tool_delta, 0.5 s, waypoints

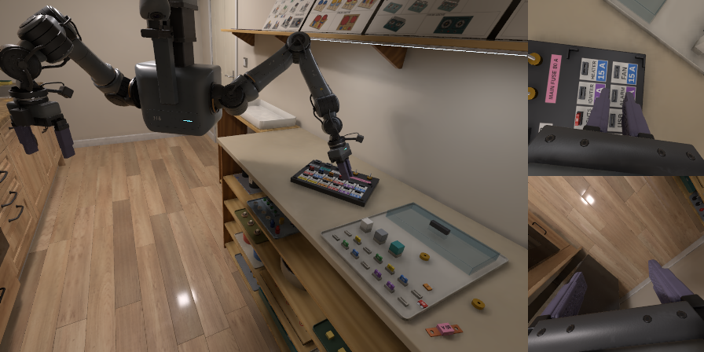R -536 292 635, 0 100 0, 99 0 -13, 94. L 356 487 941, 38 88 -29, -61 0 -79, 22. Base. Camera 572, 2 47 88, 100 -5 0

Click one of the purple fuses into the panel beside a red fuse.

R500500500 L600660548489510519500 B500500500
